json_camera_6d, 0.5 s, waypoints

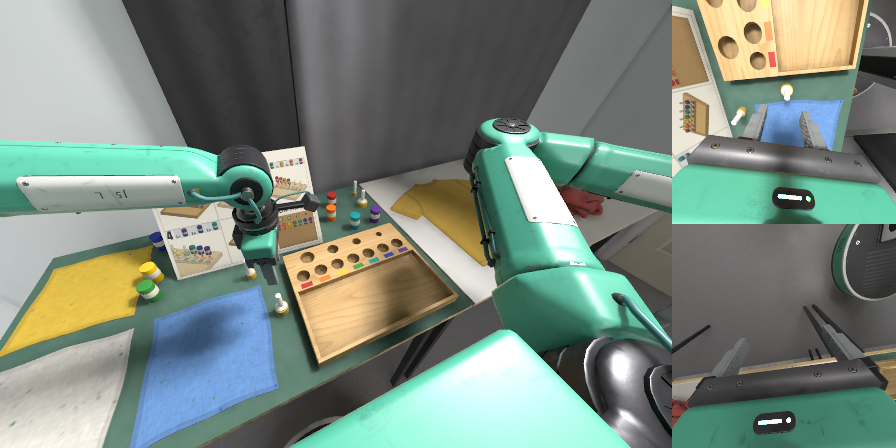R 617 156 411, 0 75 66, -92 26 -29, 110. L -128 88 456, 0 74 67, 14 66 -73, 48. Base. Camera 531, 0 -75 -66
{"right": {"position": [0.617, 0.156, 0.411], "rotation": [0.389, 0.609, -0.691, -0.921, 0.256, -0.293], "gripper": 0.110}, "left": {"position": [-0.128, 0.088, 0.456], "rotation": [0.990, -0.099, 0.105, 0.144, 0.663, -0.734], "gripper": 0.048}, "base": [0.000, 0.000, 0.000]}

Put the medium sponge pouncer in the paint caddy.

{"right": {"position": [0.618, 0.156, 0.411], "rotation": [0.389, 0.609, -0.691, -0.921, 0.257, -0.292], "gripper": 0.110}, "left": {"position": [-0.133, 0.128, 0.478], "rotation": [0.922, -0.262, 0.286, 0.388, 0.615, -0.686], "gripper": 0.045}, "base": [0.000, -0.001, -0.001]}
